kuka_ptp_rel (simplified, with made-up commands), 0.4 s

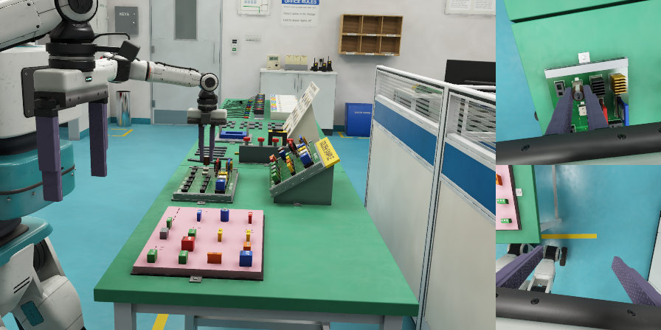R joints 111 66 -82 117 -69 110 -126, 360 -301 1061, 0 0 -100, 0 -100 0, 128. L joints 61 97 -72 69 97 -81 -110, 286 711 869, 0 0 -100, 99 15 0, 20. Torso joints 333. Base. Camera 753 -1013 1280, -18 96 -24, 98 19 3

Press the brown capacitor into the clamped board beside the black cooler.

L: PTP_REL {A1 -0.51, A2 -0.16, A3 -0.79, A4 -0.34, A5 0.54, A6 1.16, A7 -0.33}
L: GRIP(0.0)
